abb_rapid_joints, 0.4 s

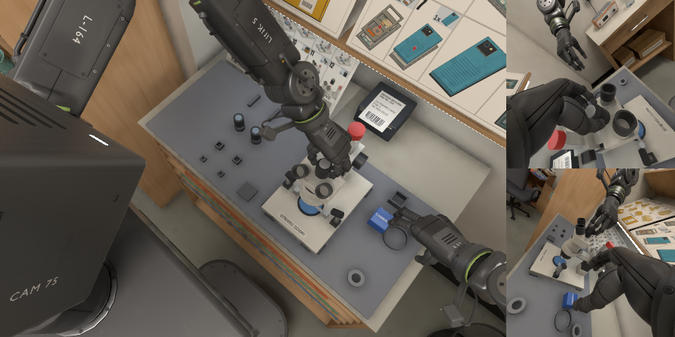R joints 103 75 -127 115 133 -32 -68, 424 -225 237, 6 21 -98, 30 93 22, 65, tips 12 1 104, 20 78 105, 5 78 105, -8 34 55, -18 33 50. L joints 123 10 -146 110 15 8 90, 434 -22 253, 2 0 -100, -11 99 0, 28, tips 16 -18 105, 21 -59 105, 3 -58 105, -8 -36 47, -18 -35 43. Torso joints 846. Base. Camera 144 -141 883, 28 32 -91, 68 -73 -5
T_ROB_R: MoveAbsJ [103.0,75.4,-127.3,114.7,132.6,-31.8,-68.0], vmax, fine, tool0;
T_ROB_R: g_MoveTo 65.0;
T_ROB_R: Set_thumb [12.3,0.6,104.3];
T_ROB_R: Set_index [20.1,78.2,105.3];
T_ROB_R: Set_middle [5.4,78.1,105.0];
T_ROB_R: Set_ring [-8.1,34.1,55.2];
T_ROB_R: Set_little [-17.9,32.8,50.2];
T_ROB_L: MoveAbsJ [122.9,9.7,-145.8,109.7,15.0,8.2,90.5], vmax, fine, tool0;
T_ROB_L: g_MoveTo 27.5;
T_ROB_L: Set_thumb [16.3,-18.5,104.8];
T_ROB_L: Set_index [21.1,-59.1,105.3];
T_ROB_L: Set_middle [2.9,-58.0,105.1];
T_ROB_L: Set_ring [-8.5,-35.9,46.6];
T_ROB_L: Set_little [-18.3,-35.0,42.6];
Set_torso [845.5];
Set_base [0.0,0.0,0.0];

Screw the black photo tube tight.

T_ROB_R: MoveAbsJ [84.6,56.2,-118.0,94.4,135.7,-34.9,-80.1], vmax, fine, tool0;
T_ROB_R: g_MoveTo 66.1;
T_ROB_R: Set_thumb [12.4,-0.2,104.3];
T_ROB_R: Set_index [20.0,79.0,105.2];
T_ROB_R: Set_middle [5.3,78.2,105.0];
T_ROB_R: Set_ring [-8.1,34.2,54.4];
T_ROB_R: Set_little [-17.3,32.9,49.4];
T_ROB_L: MoveAbsJ [123.3,9.7,-145.8,109.8,15.8,8.4,89.8], vmax, fine, tool0;
T_ROB_L: g_MoveTo 42.2;
T_ROB_L: Set_thumb [13.3,-11.5,104.2];
T_ROB_L: Set_index [21.2,-65.8,105.3];
T_ROB_L: Set_middle [4.9,-65.5,105.1];
T_ROB_L: Set_ring [-8.5,-34.9,49.6];
T_ROB_L: Set_little [-18.2,-34.0,45.6];
Set_torso [846.6];
Set_base [0.0,0.1,0.0];
